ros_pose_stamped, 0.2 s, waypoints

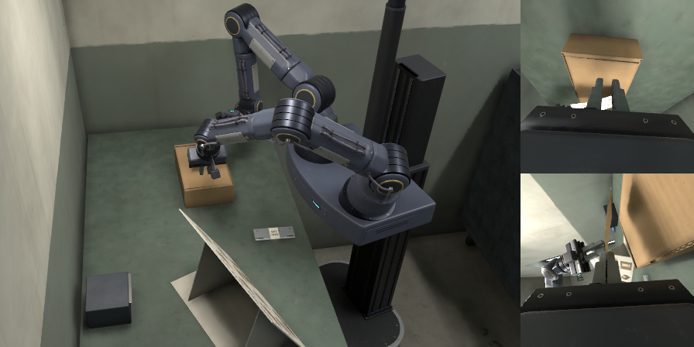R 338 -308 144, 78 62 -13, -20 5 -98, 0. L 437 -188 151, -9 -41 -91, 98 -21 0, 13. Base. Camera 942 1160 1307, -36 -69 -63, -90 43 4
right_pose: {position: {x: 0.3383, y: -0.3078, z: 0.1440}, orientation: {x: -0.648, y: 0.382, z: -0.237, w: 0.614}}
right_gripper: {position: 0.0002}
left_pose: {position: {x: 0.4373, y: -0.1881, z: 0.1512}, orientation: {x: 0.758, y: 0.615, z: -0.168, w: 0.136}}
left_gripper: {position: 0.0133}
base: {forward: 0.0000, left: 0.0000, turn_left: 0.000}

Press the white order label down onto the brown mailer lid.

right_pose: {position: {x: 0.3362, y: -0.3093, z: 0.1151}, orientation: {x: -0.649, y: 0.381, z: -0.239, w: 0.614}}
right_gripper: {position: 0.0000}
left_pose: {position: {x: 0.4348, y: -0.2253, z: 0.1471}, orientation: {x: 0.758, y: 0.615, z: -0.168, w: 0.135}}
base: {forward: -0.0001, left: 0.0000, turn_left: 0.000}
